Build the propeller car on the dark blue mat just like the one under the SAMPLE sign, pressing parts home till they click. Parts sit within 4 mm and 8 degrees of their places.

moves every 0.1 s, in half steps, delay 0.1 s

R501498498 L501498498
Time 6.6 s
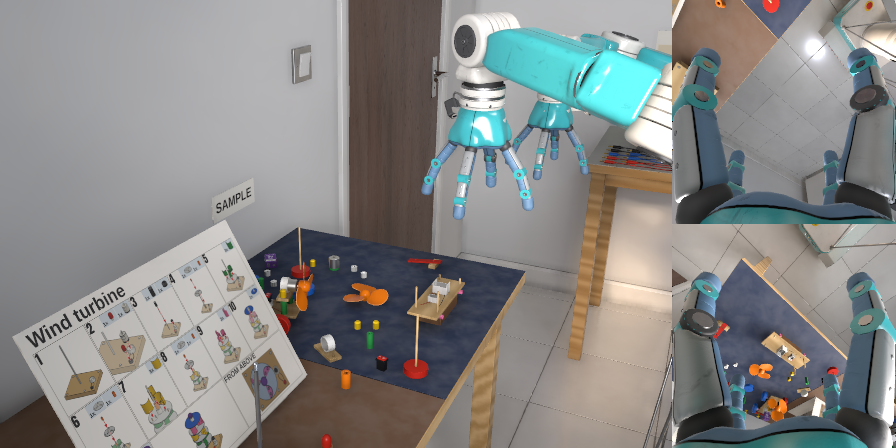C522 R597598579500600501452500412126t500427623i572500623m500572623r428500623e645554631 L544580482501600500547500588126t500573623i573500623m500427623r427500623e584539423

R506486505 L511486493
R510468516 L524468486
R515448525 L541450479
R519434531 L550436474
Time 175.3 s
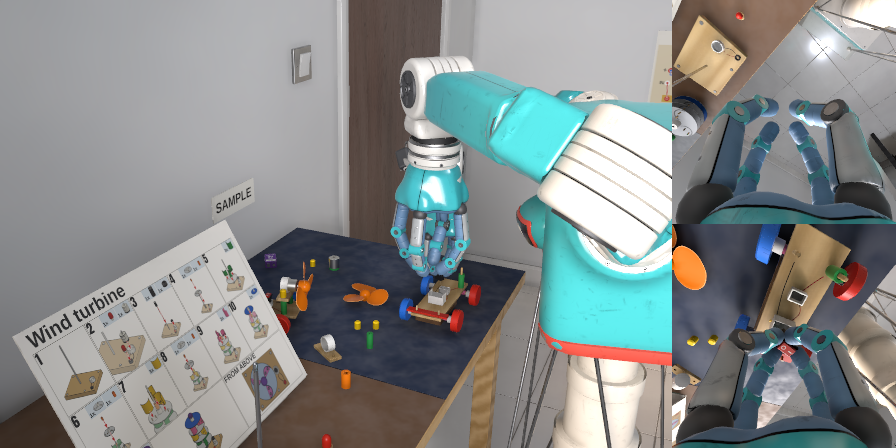C522 R544644559500600501568500427014t500490623i510500623m500518623r488500622e560583628 L523588444500600500548500588018t500516623i516500624m500484623r484500624e549539376

R515502520500462500500i487499493m501488495r511499495
R513500519500464500500
R510500516500472500500
R508500512500480500500
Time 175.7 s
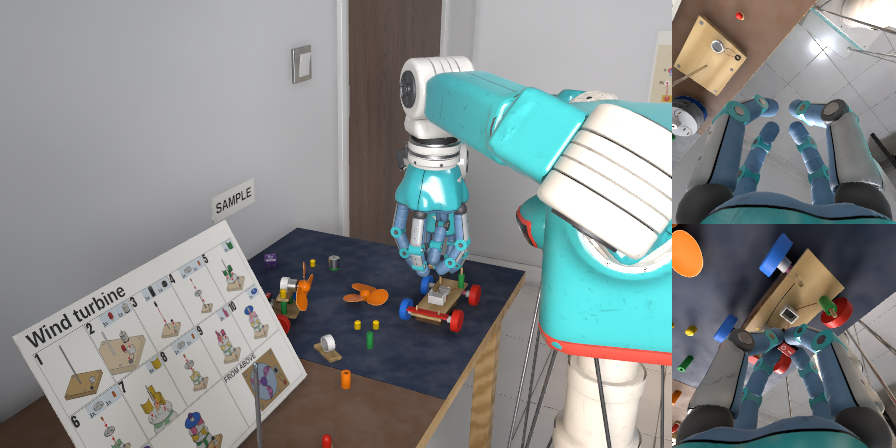C522 R547644563500600501586500448014t500490623i510500623m500518623r488500623e564582632 L523588444500600500548500588018t500516623i516500624m500484623r484500624e549539376

R505498507500490500500i487499493m501488495r511499494
R503498503500496500500
hold
hold
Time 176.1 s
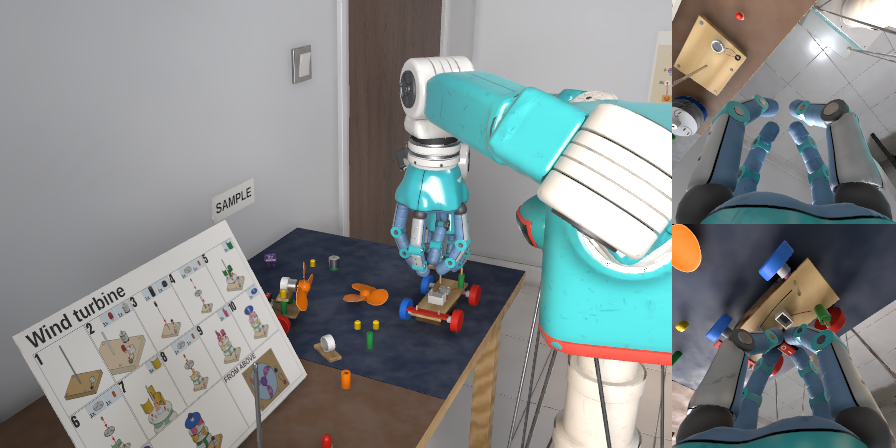C522 R548645564500600501589500455014t500490623i510500623m500518623r488500623e566581633 L523588444500600500548500588018t500516623i516500624m500484623r484500624e549539376

R500516500502502501500
R498532499500504503500
R498532499
R500524500500502500500
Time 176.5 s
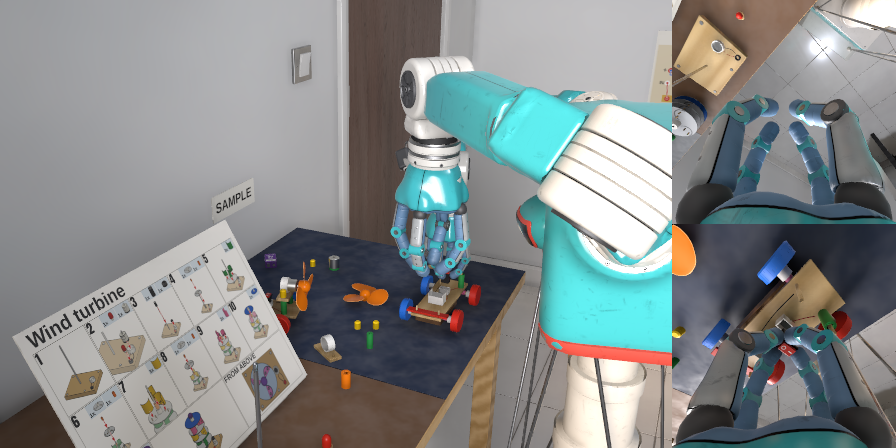C522 R547649564499600501588501453014t500490623i510500623m500518623r488500623e566584633 L523588444500600500548500588018t500516623i516500624m500484623r484500624e549539376

R502518501
R502516501
Ri486499492m501487494r512499493
Ri487499493m501488495r511499494
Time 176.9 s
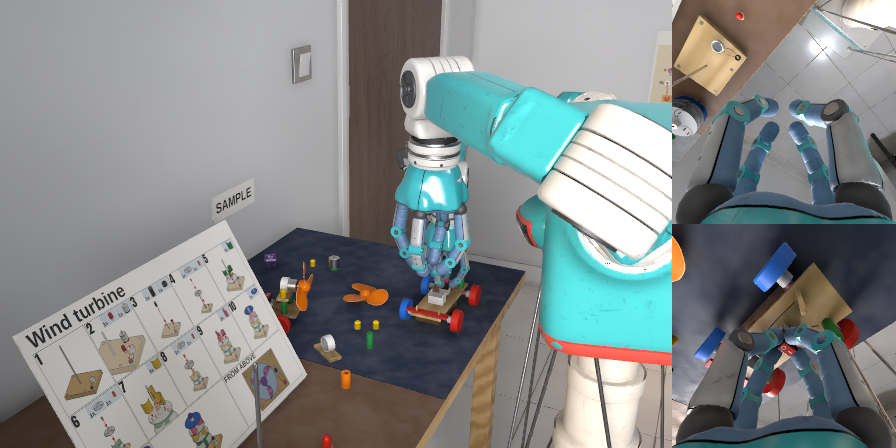C522 R547654565500600501588501453014t500490623i510500623m500518623r488500623e566587632 L523588444500600500548500588018t500516623i516500624m500484623r484500624e549539376

R501498498
hold
Ri487499493m501488495r510499494
Rt500504498i494499497m501494498r505499497
R500498500500502500500t500499500i501500500m500501500r500500501
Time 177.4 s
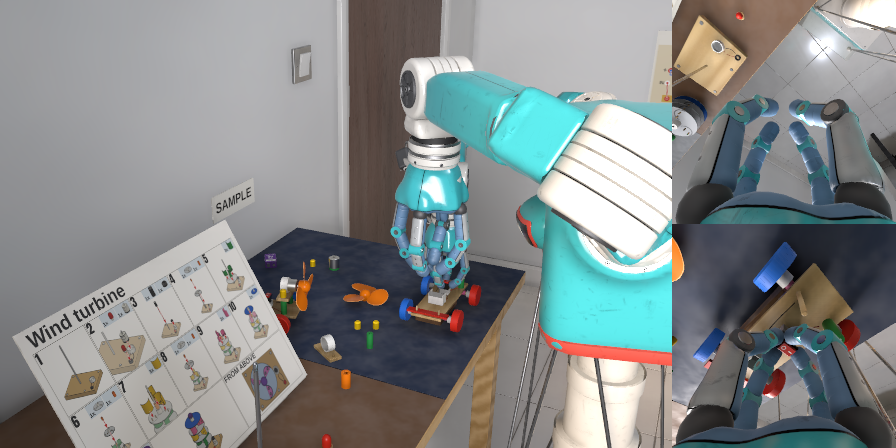C522 R547654565500600501588501453014t500490623i510500623m500518623r488500622e566587632 L523588444500600500548500588018t500516623i516500624m500484623r484500624e549539376

Rt500498500i502500500m500502500r499500500
Rt500497500i503500500m500503500r497500500
R504492498t500496500i503500500m500504500r496500500
R507482495t500493500i507500500m500505500r494500500
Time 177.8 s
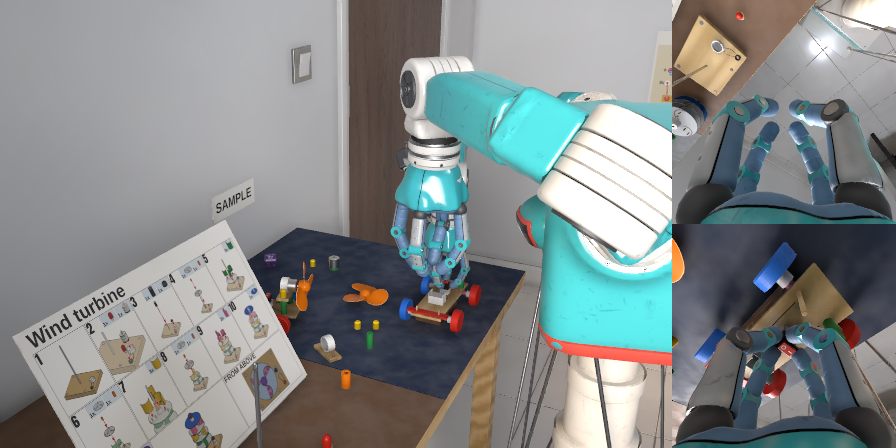C522 R547654565500600501588501452019t500488623i512500624m500520624r486500623e566587632 L523588444500600500548500588018t500516623i516500624m500484623r484500624e549539376

R507482495m500502500r496500500
R504490498m500498500
R502496501500498500500m500496500
hold
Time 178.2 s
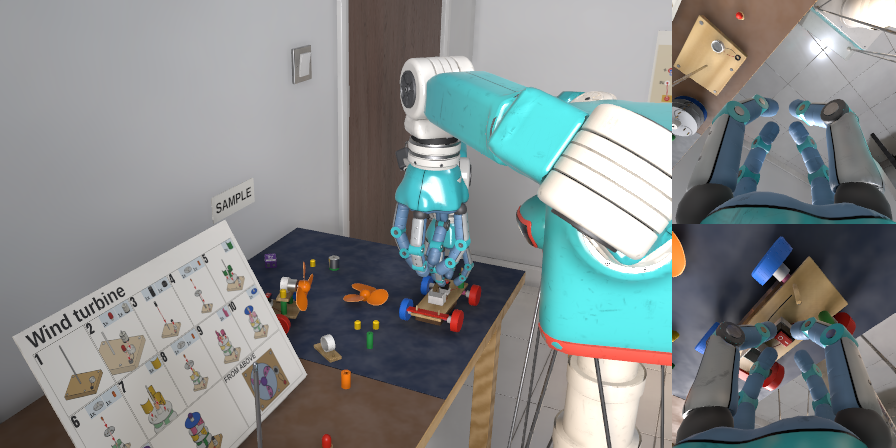C522 R548651564500600501588501452028t500482623i518500624m500523624r482500623e566586632 L523588444500600500548500588018t500516623i516500624m500484623r484500624e549539376

Rt500501500i498500500
R501498498t500505500i494500500m500494500r504500501
Rm500494500
Rt500505500i494500499m500493499r505500500
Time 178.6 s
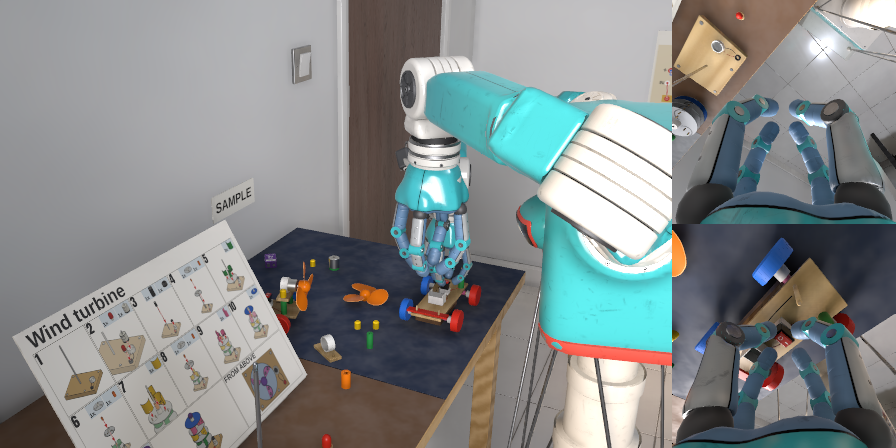C522 R548651564500600501588501453023t500483623i517500624m500519624r482500623e566586632 L523588444500600500548500588018t500516623i516500624m500484623r484500624e549539376

Rt500505500i493500499m500493499r506500499
Rt500505500m500494500r506500500
Rt500505500i495500500m500495500r506500500
Rt500500499i495500500m500499500r506500500
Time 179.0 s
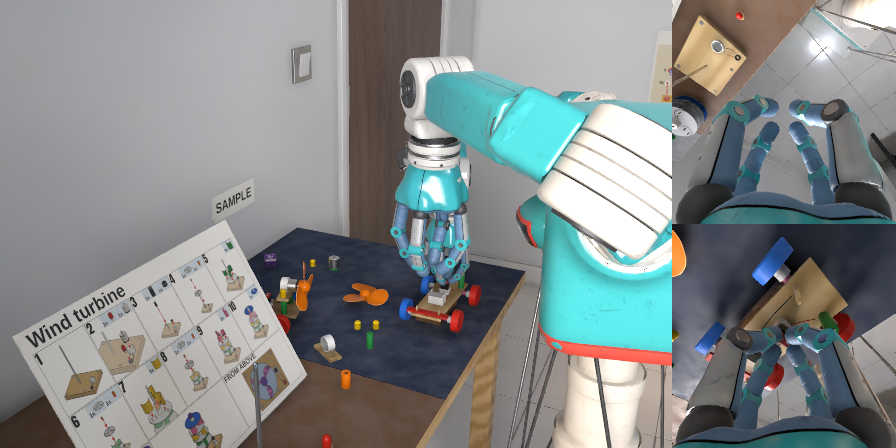C522 R548651564500600501588501453010t500489624i510500623m500512624r488500623e566586632 L523588444500600500548500588018t500516623i516500624m500484623r484500624e549539376

Rt500500499i495500500m500500499r506500499
Rt500502499i498500500m500497499r505500499
Rt500507498i493500496m500491496r507500496
Rt500508497i491500494m500489495r509500494
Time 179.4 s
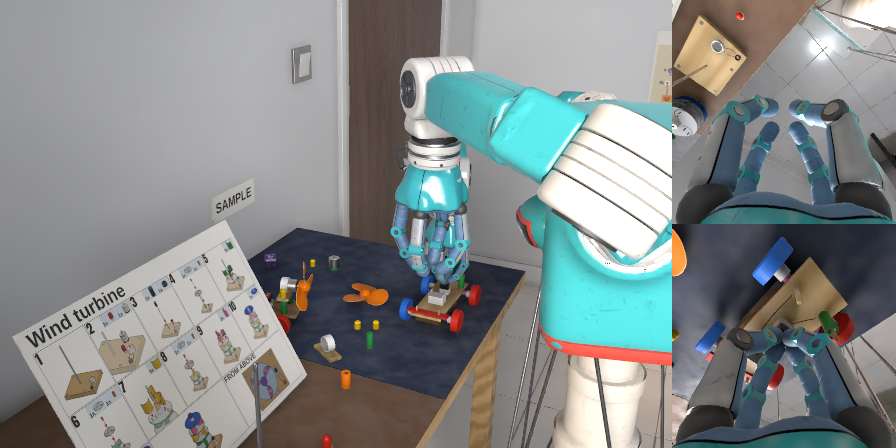C522 R548651564500600501588501453008t500489623i507500624m500511624r492500624e566586632 L523588444500600500548500588018t500516623i516500624m500484623r484500624e549539376

Rt500507496i491500494m500489494r509500494
R500506500t500507496i490500494m500489494r510500494
R500514500t500508496i489500494m500488494r511500494
R502522501t500504501i501500501m500501501r499500501
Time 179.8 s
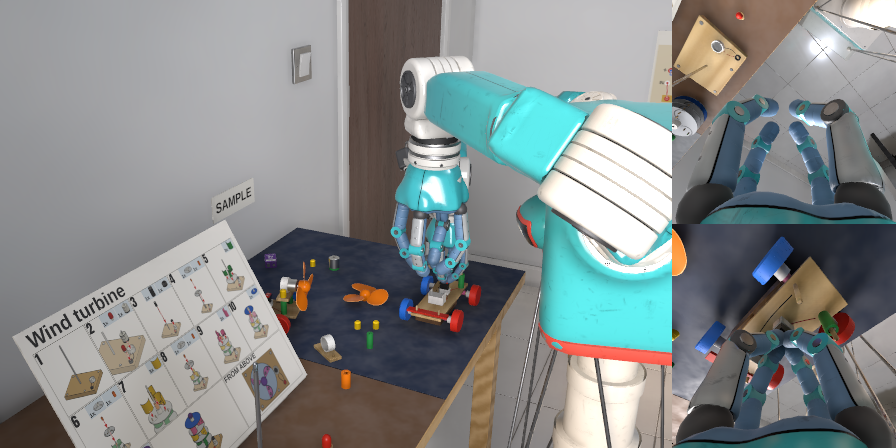C522 R548651564500600501588501453003t500492622i506500623m500508623r494500623e566586632 L523588444500600500548500588018t500516623i516500624m500484623r484500624e549539376

R502528501
R502532501t500501499i498500499m500498499r502500499
Rt500504496i491500495m500491495r510500494
Rt500508494i485500490m500485491r516500490
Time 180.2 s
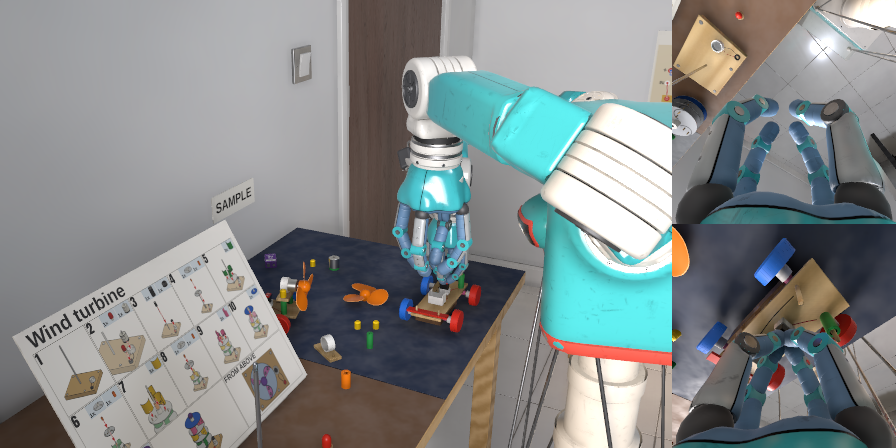C522 R548651564498600501588502453002t500494623i507500623m500509623r493500624e566586632 L523588443500600500548500588018t500516623i516500624m500484623r484500624e549539376

R502532501t500510494i483500490m500483491r517500489
Rr516500490
hold
hold
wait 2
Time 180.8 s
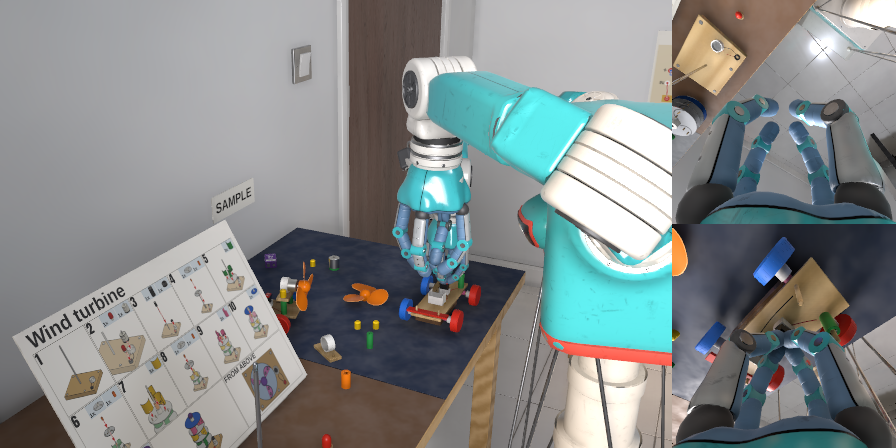C522 R548652564499600501588502453003t500493622i506500622m500509622r494500622e566586632 L523588443500600500548500588018t500516623i516500624m500484623r484500624e549539376

hold
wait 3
R502524501t500510495i484500491m500484492r515500491
R502516501t500504497i492500495m500491495r508500495
R500508500t500494500i505500499m500503499r495500499
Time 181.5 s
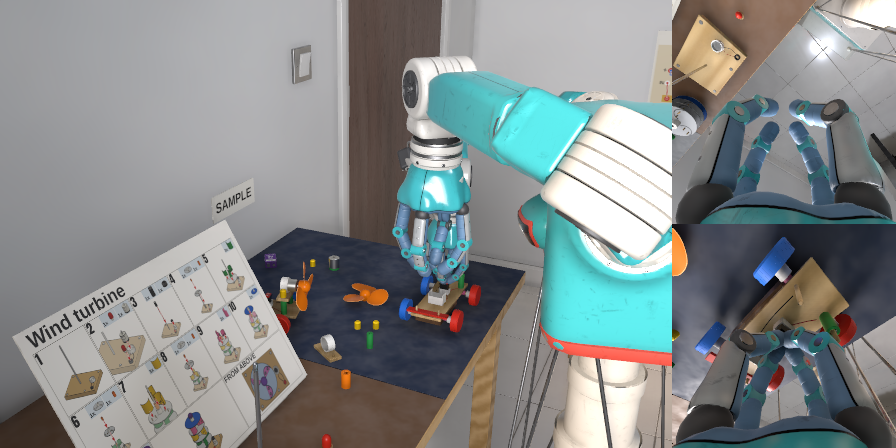C522 R548652564499600501588502453003t500493622i506500622m500509622r494500622e566586632 L523588443500600500548500588018t500516623i516500624m500484623r484500624e549539376

R500502500t500488501i513500501m500510501r487500501
Rt500487502i513500502m500512502r487500502
R501502498i510500502m500512503
R503504500t500497501m500505501
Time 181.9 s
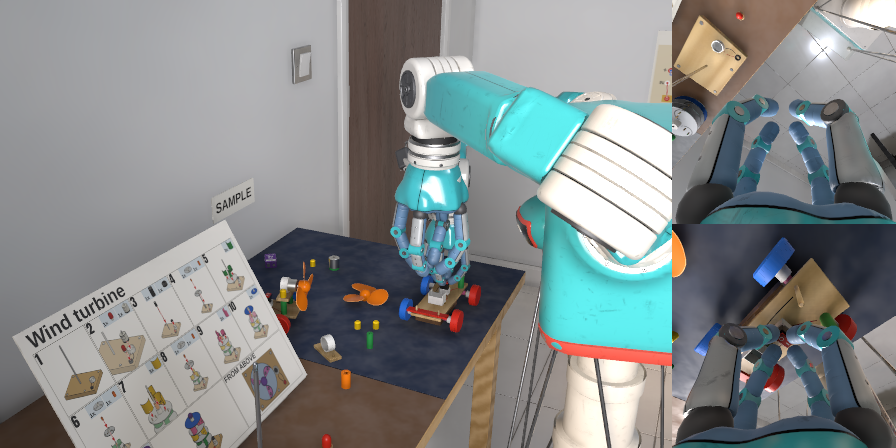C522 R548652564500600501588501452019t500483623i515500622m500516622r485500623e566586632 L523588444500600500548500588018t500516623i516500624m500484623r484500624e549539376

R503508500m500501500r498500500
R502506501t500501500
hold
hold
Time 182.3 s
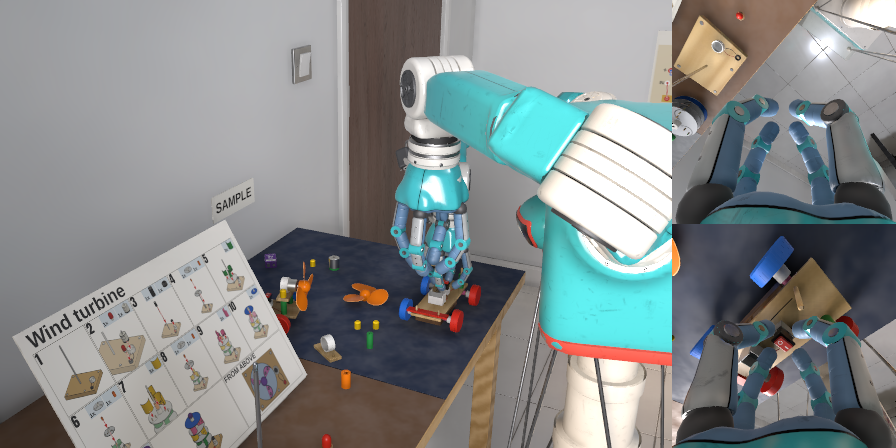C522 R548654564500600501588501453027t500480624i519500623m500520623r481500623e566587632 L523588444500600500548500588018t500516623i516500624m500484623r484500624e549539376

hold
Rt500506500i495500500m500495500r505500500
hold
Rt500506500i494500500m500495500r506500500
Rt500506500i494500500m500494500r506500500
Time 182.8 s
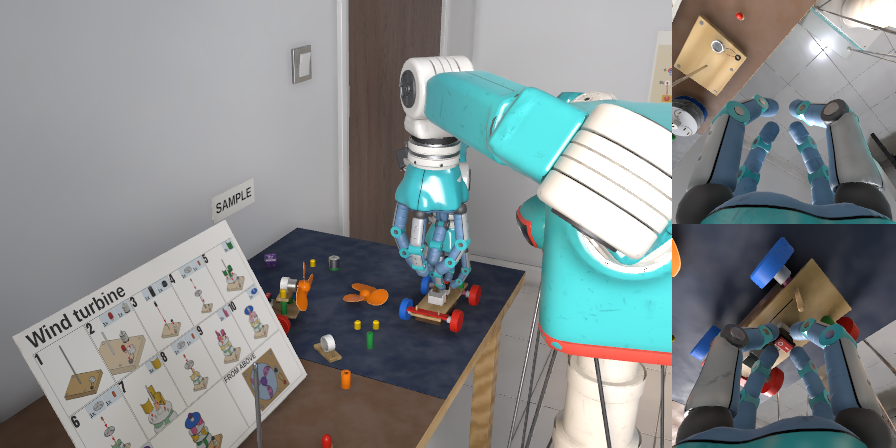C522 R548654564500600501588501453018t500485624i516500624m500517623r484500623e566587632 L523588444500600500548500588018t500516623i516500624m500484623r484500624e549539376

Rt500501500i494500500m500499500r506500500
Rt500500499i494500499r506500499
Rt500504499i498500499m500496499r502500499
Rt500509497i492500496m500489496r508500496
Rt500513494i486500492m500484492r514500492
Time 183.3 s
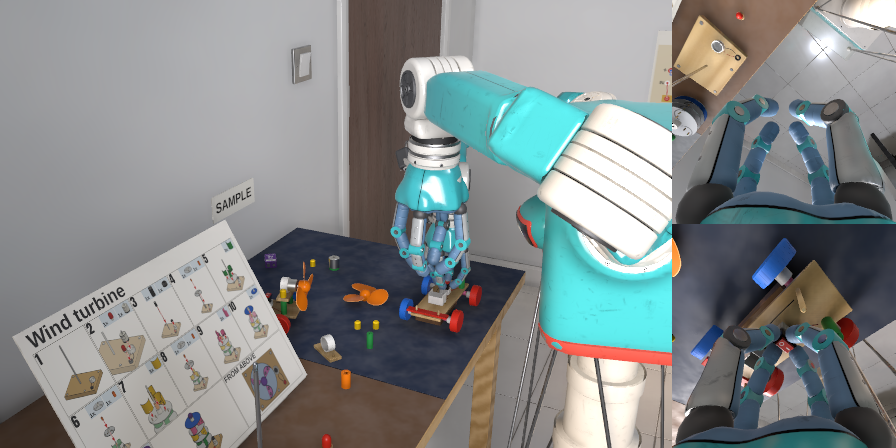C522 R548654564500600501588501453017t500486624i512500624m500516624r488500624e566587632 L523588444500600500548500588018t500516623i516500624m500484623r484500624e549539376

Rt500514492i483500489m500480489r518500489
R501494498i483500490
R501486498
R500486500i484500491m500481490
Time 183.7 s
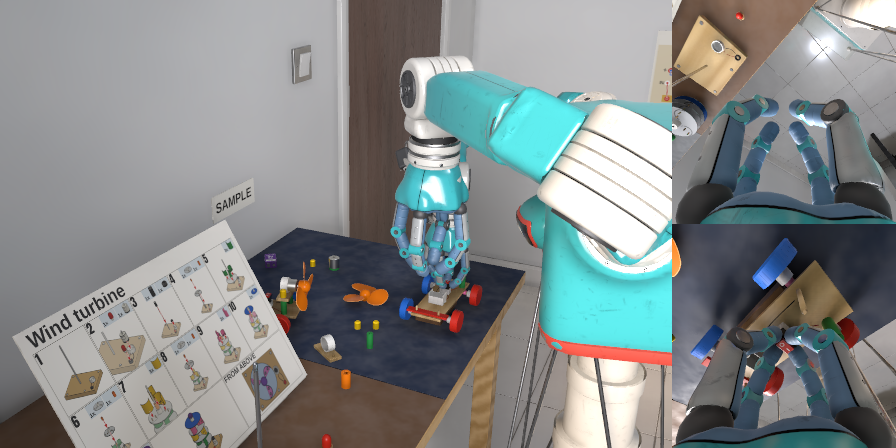C522 R548653564500600501588501452014t500488624i510500623m500515624r489500623e566587632 L523588444500600500548500588018t500516623i516500624m500484623r484500624e549539376

hold
hold
R501496498
hold
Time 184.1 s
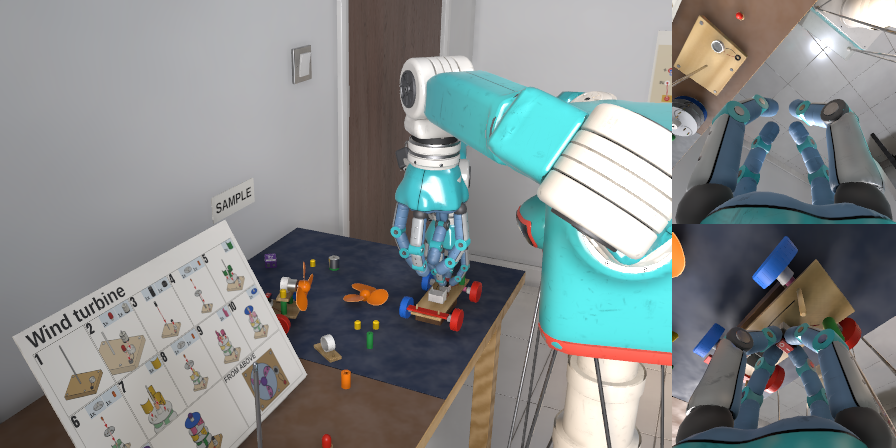C522 R548652564500600501588501452014t500488624i510500623m500515624r489500623e566586632 L523588444500600500548500588018t500516623i516500624m500484623r484500624e549539376

hold
hold
hold
hold
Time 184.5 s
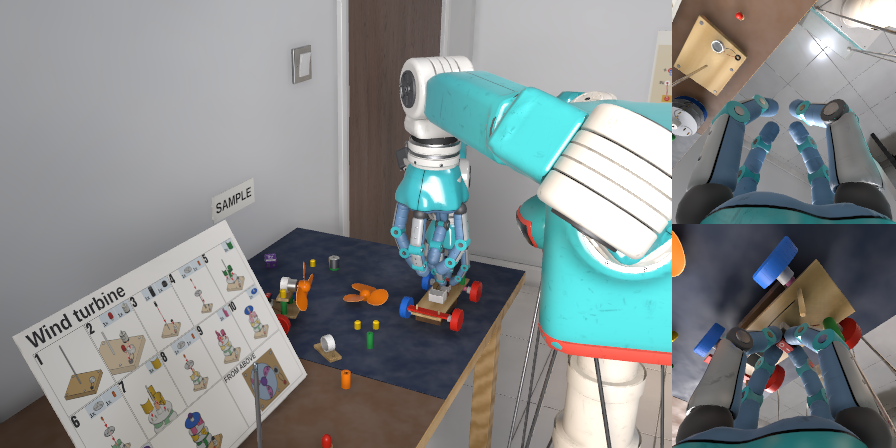C522 R548652564500600501588501453014t500488624i510500623m500515624r489500623e566586632 L523588444500600500548500588018t500516623i516500624m500484623r484500624e549539376

hold
R502500501
R502504501
R500508500
R500508500
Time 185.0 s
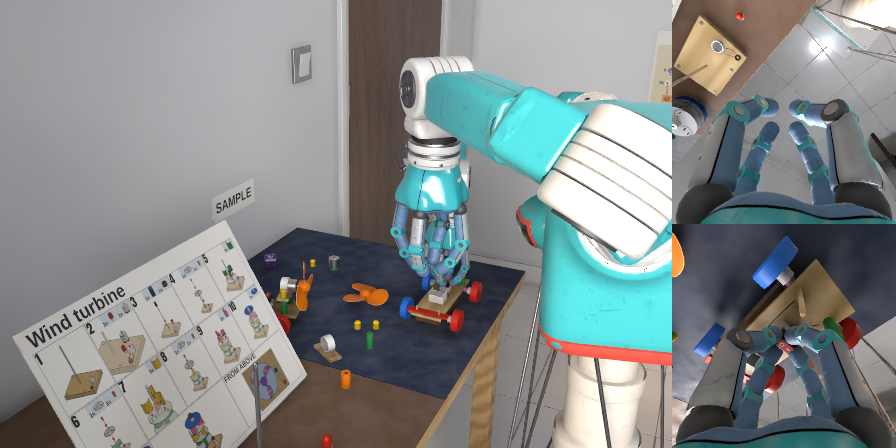C522 R548653564500600501588501452014t500488624i510500623m500515624r489500623e566587632 L523588444500600500548500588018t500516623i516500624m500484623r484500624e549539376

hold
hold
hold
Rt500507497i492500496m500490496r509500496
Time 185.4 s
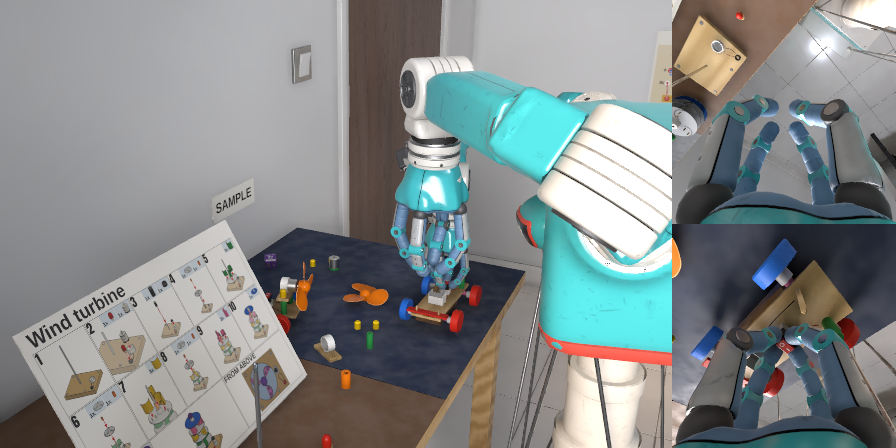C522 R548654564500600501588501453014t500488624i511500623m500515624r489500623e566587632 L523588444500600500548500588018t500516623i516500624m500484623r484500624e549539376

R501498498500502500500t500501500i499500500m500499500r501500500
Rt500498500i501500500m500501500r499500500
R500496500t500497500i502500500m500503500r497500500
R502476501t500497499i503500499m500504499r496500499
R498454496t500494499i507500499m500506499r493500499
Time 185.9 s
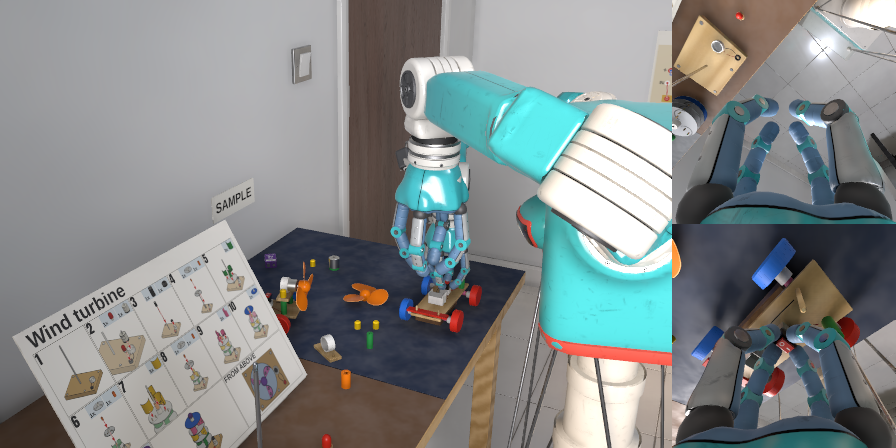C522 R548654564500600501588501452018t500485624i513500624m500517624r487500624e566587632 L523588444500600500548500588018t500516623i516500624m500484623r484500624e549539376

R479448478500502500500t500496499m500503499e474466481
R457456457500508500500m500500499r496500500
R440468443500512500500m500499500
R433480437500512500500
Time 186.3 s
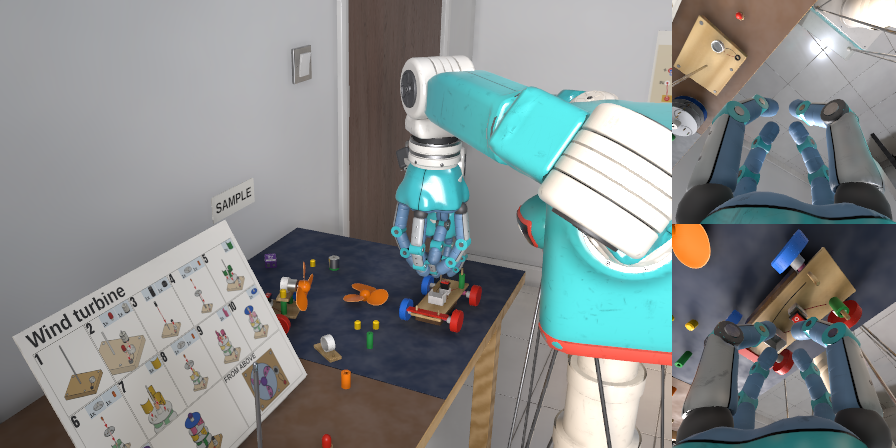C522 R543644560500600501586501450027t500481623i519500623m500521623r482500623e561581628 L523588444500600500548500588018t500516623i516500624m500484623r484500624e549539376

R432490434500512500500m500499500
R431494433499514502500
R431500433499514502500
R431508436500512500500
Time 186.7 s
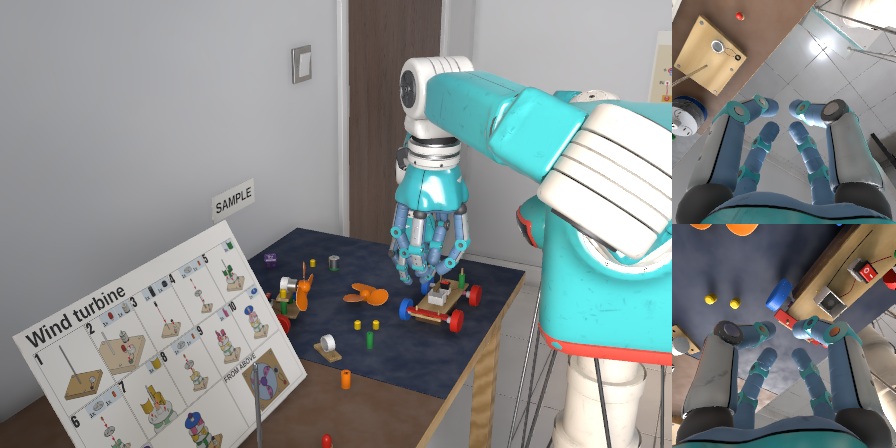C522 R528642546500600501581501441026t500481623i520500623m500520623r481500623e549582614 L523588444500600500548500588018t500516623i516500624m500484623r484500624e549539376

R434520438500512500500
R440528443499512502500
R453528454499510502500
R465522466499508502500
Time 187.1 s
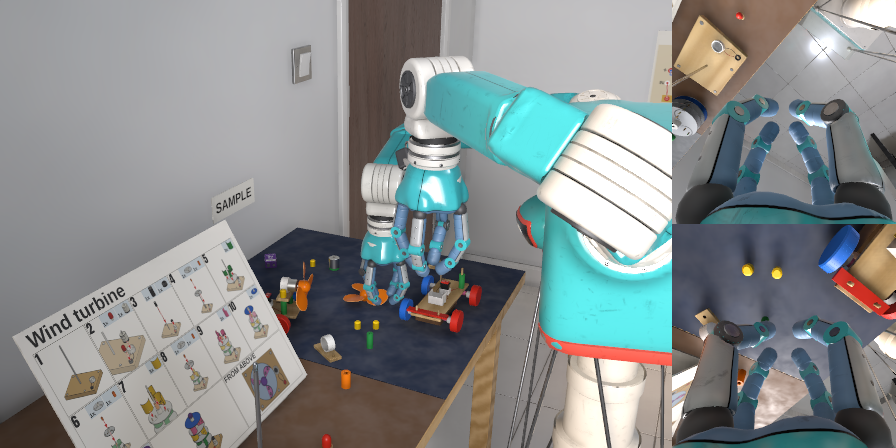C522 R514646532500600501575500434025t500481623i520500623m500520623r481500623e542585598 L523588444500600500548500588018t500516623i516500624m500484623r484500624e549539376

R482512480
R495502493
hold
hold
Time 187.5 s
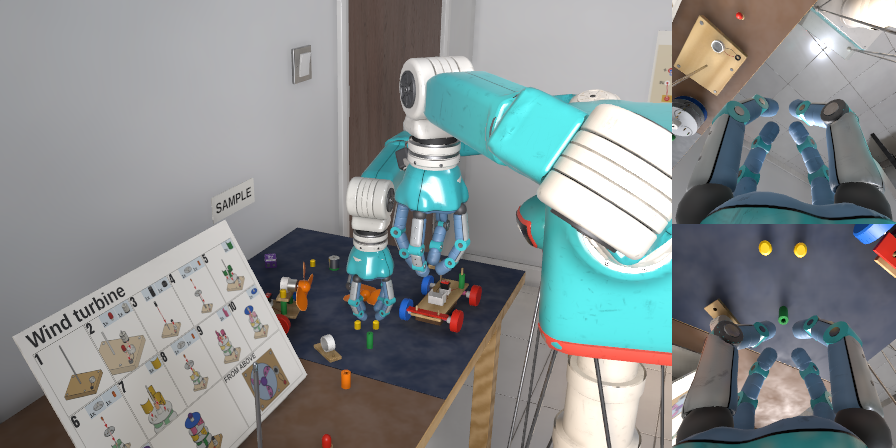C522 R509650527500600500573500431025t500481623i520500623m500520623r481500623e541587591 L523588444500600500548500588018t500516623i516500624m500484623r484500624e549539376

R500518500
R500538500
R501544498
R501540498
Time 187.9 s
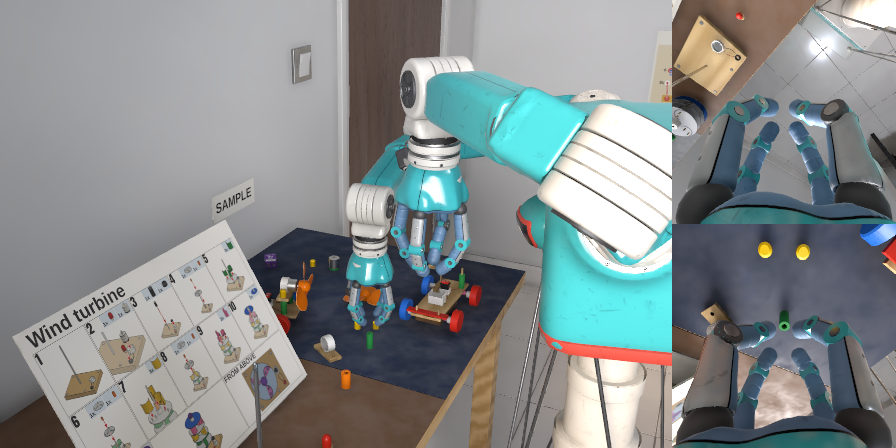C522 R508654528500600500573500431025t500481623i520500623m500520623r481500623e541590591 L523588444500600500548500588018t500516623i516500624m500484623r484500624e549539376

R500536500
R500530500
R501518498
hold
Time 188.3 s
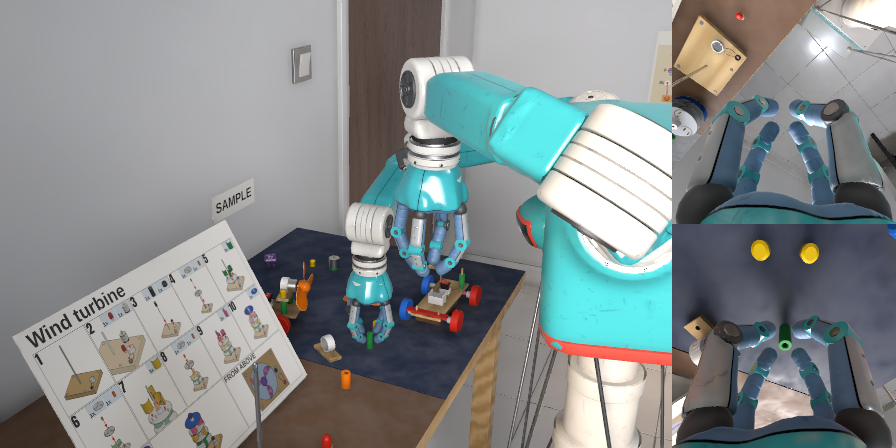C522 R508662528500600500573500432025t500481623i520500623m500520623r481500623e542595590 L523588444500600500548500588018t500516623i516500624m500484623r484500624e549539376

hold
hold
R502496501500502500500t500505500i496500500m500495500r504500500
hold
Rt500505500i496500500m500495500r504500500
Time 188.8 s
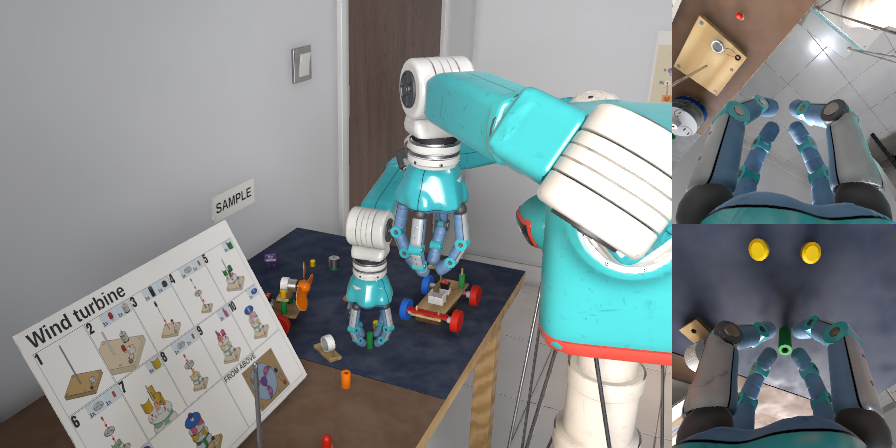C522 R508663527500600500573500431024t500482623i519500623m500519623r482500623e542595590 L523588444500600500548500588018t500516623i516500624m500484623r484500624e549539376

Rt500505500i496500500m500495500r505500500
Rt500505500i496500500m500495500
Rt500505500i496500500m500495500r505500500
Rt500505500i495500500m500494500r505500500
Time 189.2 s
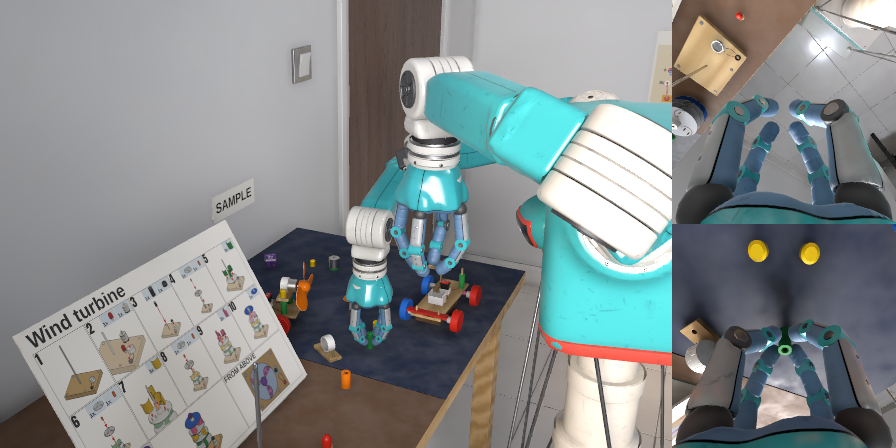C522 R508663528500600500572500431011t500488623i514500623m500513624r487500623e542595590 L523588444500600500548500588018t500516623i516500624m500484623r484500624e549539376

Rt500499500i495500500m500499499r505500500
Rt500502499i499500499m500496498r501500499
R500496500t500506496i494500496m500491495r506500496
R502476501t500510495i489500493m500487493r511500493
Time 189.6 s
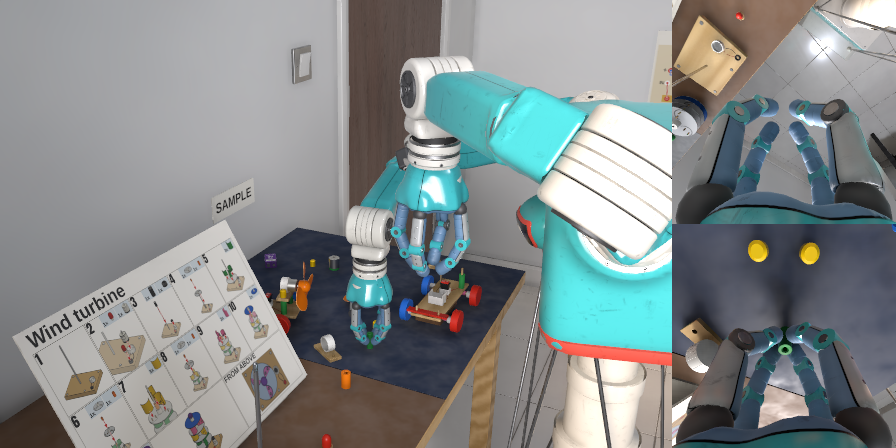C522 R508663528500600500572500431010t500489624i512500624m500512624r489500624e542595590 L523588444500600500548500588018t500516623i516500624m500484623r484500624e549539376

R506454505t500511494i487500492m500484491r513500492e497470516
R522448526500504500500i487500493m500485492r512500493e502466538
R540454549500506500500i488500494
R552462563500508500500
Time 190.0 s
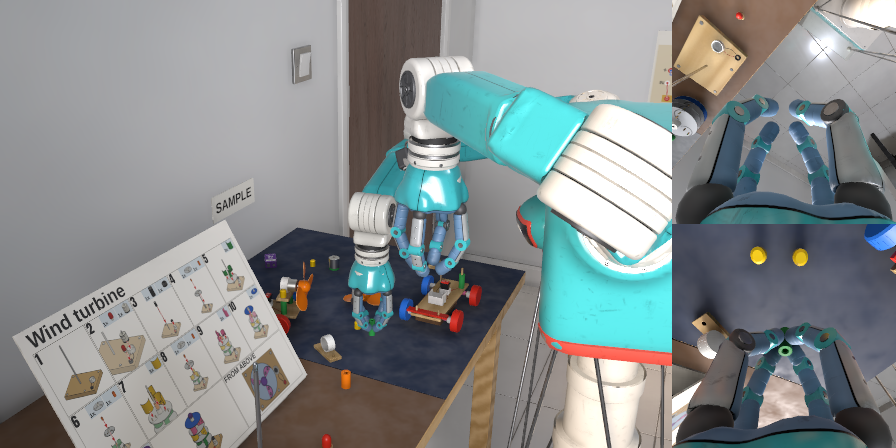C522 R510656530500600500572500430007t500491623i511500622m500511623r491500622e542590594 L523588444500600500548500588018t500516623i516500624m500484623r484500624e549539376

R555468568500510500500
R555470568500510500500
R555468568501510498500
R557468570501510498500
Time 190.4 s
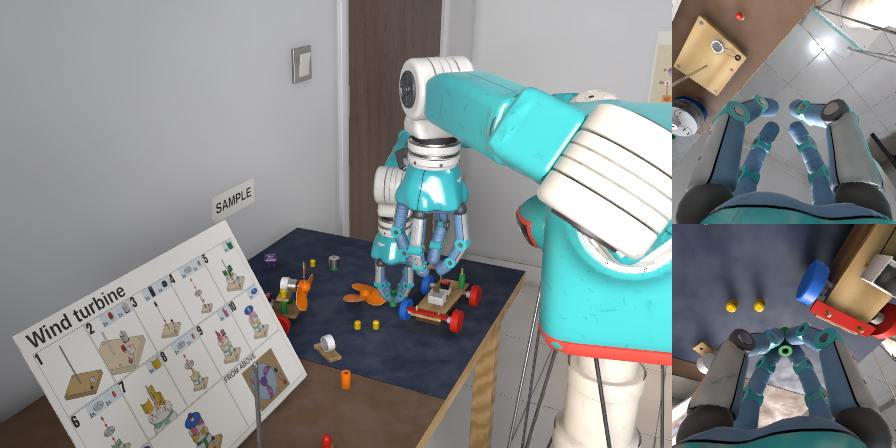C522 R522649544499600500567500425007t500491623i511500622m500511623r491500622e548586611 L523588444500600500548500588018t500516623i516500624m500484623r484500624e549539376

R558470568501510498500
R558470568498510499500
R555470568498510499500
R555470568501510498500
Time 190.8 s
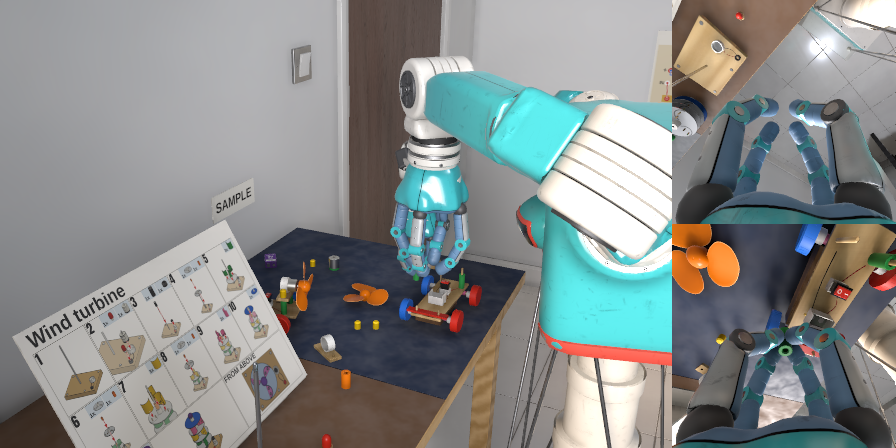C522 R534642559500600500561500421007t500491623i511500622m500511623r491500622e559582626 L523588444500600500548500588018t500516623i516500624m500484623r484500624e549539376

R552470563501510498500
R543476551500508500500
R534482538500506500500
R519488521
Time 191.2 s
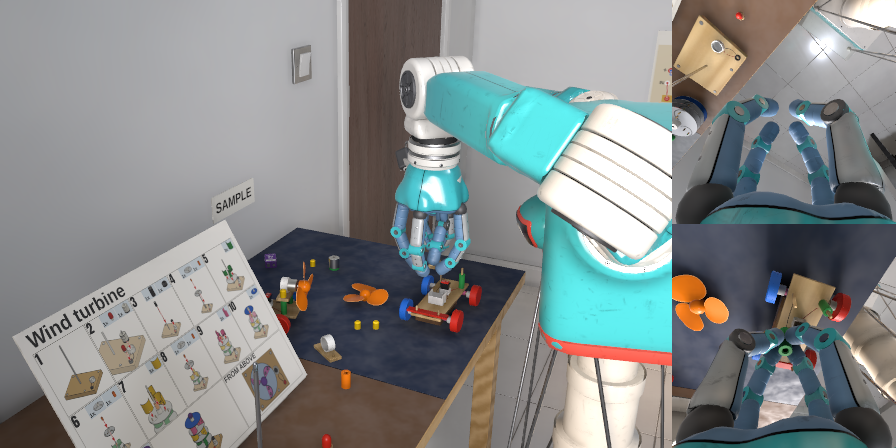C522 R545637572500600500555500416007t500491623i511500622m500511623r491500622e573576638 L523588444500600500548500588018t500516623i516500624m500484623r484500624e549539376

hold
R500498500
hold
R500502500e497494497
